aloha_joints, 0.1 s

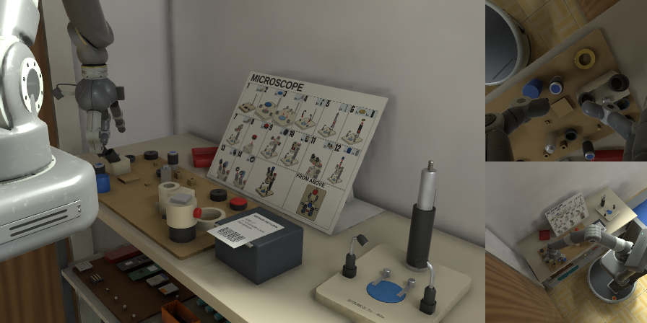R joints -44 38 1 99 -13 49 -13, 458 405 96, 0 1 -100, 69 72 1, 44, tips 0 -35 158, 30 122 159, 0 33 160, -30 125 157. Torso joints 731. Base. Camera -163 -633 473, 70 63 -34, 67 -74 1
[-0.776, 0.670, 0.019, 1.732, -0.235, 0.853, -0.234, 0.29, 0.000, -0.035, 0.158, 0.030, 0.122, 0.159, 0.000, 0.033, 0.160, -0.030, 0.125, 0.157, 0.731, 0.000, 0.000, 0.000]

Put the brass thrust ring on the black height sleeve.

[-0.806, 0.742, 0.067, 1.638, -0.286, 0.861, -0.329, 0.29, 0.000, -0.035, 0.158, 0.030, 0.126, 0.156, 0.000, 0.033, 0.160, -0.030, 0.125, 0.156, 0.731, 0.000, 0.000, 0.000]
